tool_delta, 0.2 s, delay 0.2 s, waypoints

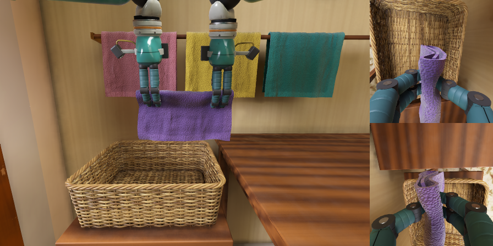R 84 37 445, 1 96 26, 2 26 -96, 4, tips 0 -11 143, 12 10 145, -12 10 145. L -79 34 441, 0 97 26, 0 -26 97, 3, tips 0 10 143, 12 -9 145, -12 -10 146. Base. Head 0 12. Camera 975, 0 21 98, 100 0 0

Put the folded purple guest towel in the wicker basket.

R501501500500500500496t500519490i500485493m500484492 L499500500500500500497t500481490i500516492m500517492 B499542499 E499499
